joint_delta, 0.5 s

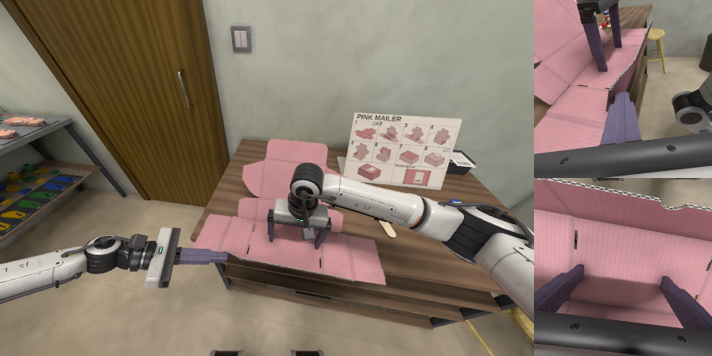R joints 63 26 -77 102 -115 95 -99, 422 -83 694, 2 0 -100, 16 99 0, 128. L joints 49 72 -89 112 -28 30 -106, 362 123 715, 15 -89 -42, -99 -17 0, 0. Torso joints 233. Base. Head 0 43. Camera 151 0 1208, 73 0 -68, 0 -100 0

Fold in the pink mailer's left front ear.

R484506492498496483496501 L569404475463436460617500 T499 B500500500
